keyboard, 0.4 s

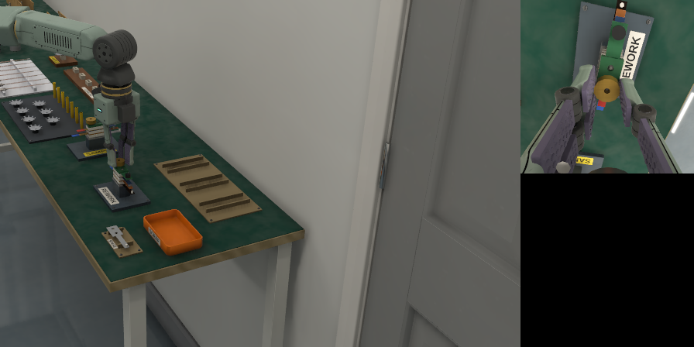R -266 771 1511, 0 100 0, -75 0 -66, 22. Camera 867, 3 47 88, 100 -6 0

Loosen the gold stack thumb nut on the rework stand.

> e12 z10
